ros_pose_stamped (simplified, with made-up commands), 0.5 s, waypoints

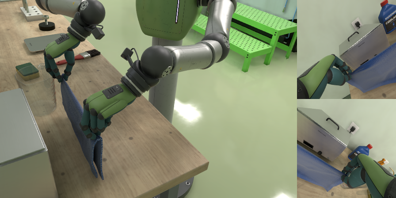R 632 -156 1068, 8 -7 -99, 76 -64 10, 1, tips 16 32 124, 22 48 125, 5 47 125, -12 47 122, -28 49 109. L 805 64 1069, 21 -17 -96, -75 61 -27, 0, tips 16 -38 125, 25 -53 126, 5 -52 126, -10 -43 56, -22 -42 51. Camera 1219 337 1511, -77 -26 -58, -36 93 5
right_pose: {position: {x: 0.6319, y: -0.1564, z: 1.0683}, orientation: {x: 0.906, y: 0.420, z: 0.020, w: 0.047}}
right_gripper: {position: 0.0005}
right_thumb: {thumb_x: 0.0158, thumb_y: 0.0318, thumb_z: 0.1242}
right_index: {index_x: 0.0221, index_y: 0.0479, index_z: 0.1249}
right_middle: {middle_x: 0.0047, middle_y: 0.0469, middle_z: 0.1252}
right_ring: {ring_x: -0.0125, ring_y: 0.0466, ring_z: 0.1221}
right_little: {little_x: -0.0278, little_y: 0.0488, little_z: 0.1094}
left_pose: {position: {x: 0.8052, y: 0.0643, z: 1.0685}, orientation: {x: -0.424, y: 0.896, z: -0.122, w: 0.057}}
left_gripper: {position: 0.0000}
left_thumb: {thumb_x: 0.0155, thumb_y: -0.0376, thumb_z: 0.1254}
left_index: {index_x: 0.0247, index_y: -0.0529, index_z: 0.1263}
left_middle: {middle_x: 0.0048, middle_y: -0.0519, middle_z: 0.1255}
left_ring: {ring_x: -0.0099, ring_y: -0.0427, ring_z: 0.0561}
left_little: {little_x: -0.0218, little_y: -0.0417, little_z: 0.0509}

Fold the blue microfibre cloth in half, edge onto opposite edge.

right_pose: {position: {x: 0.6361, y: -0.1602, z: 1.0710}, orientation: {x: 0.906, y: 0.420, z: 0.021, w: 0.047}}
right_gripper: {position: 0.0000}
right_thumb: {thumb_x: 0.0165, thumb_y: 0.0488, thumb_z: 0.1190}
right_index: {index_x: 0.0199, index_y: 0.0375, index_z: 0.1204}
right_middle: {middle_x: 0.0050, middle_y: 0.0424, middle_z: 0.1223}
right_little: {little_x: -0.0278, little_y: 0.0487, little_z: 0.1094}
left_pose: {position: {x: 0.8094, y: 0.0607, z: 1.0712}, orientation: {x: -0.423, y: 0.896, z: -0.124, w: 0.058}}
left_thumb: {thumb_x: 0.0170, thumb_y: -0.0589, thumb_z: 0.1167}
left_index: {index_x: 0.0213, index_y: -0.0416, index_z: 0.1219}
left_middle: {middle_x: 0.0050, middle_y: -0.0427, middle_z: 0.1206}
left_ring: {ring_x: -0.0100, ring_y: -0.0429, ring_z: 0.0559}
left_little: {little_x: -0.0215, little_y: -0.0417, little_z: 0.0509}
